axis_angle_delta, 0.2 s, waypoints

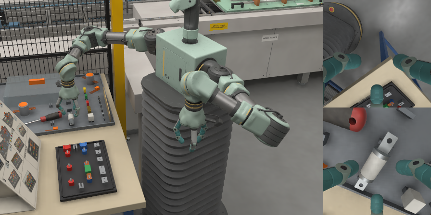R 440 -358 925, 0 0 -100, -94 33 0, 54, tips 0 -35 147, 30 18 147, -30 17 146. L 300 370 1159, 0 0 -100, 50 87 0, 47, tips 0 32 146, 27 -16 146, -27 -16 147. Base. Camera 1025 1187 2027, -49 -67 -56, -82 57 3

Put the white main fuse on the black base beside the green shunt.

right position: -0.2 0.1 -2.9; gripper: 5.4; thumb: 0.0 0.0 0.0; index: -0.1 0.0 0.0; middle: 0.1 0.0 0.0
left position: 0.0 0.0 0.0; gripper: 4.7; thumb: 0.0 0.0 0.0; index: 0.1 0.0 0.1; middle: 0.0 0.0 0.0
base: 0.0 0.0 0.0
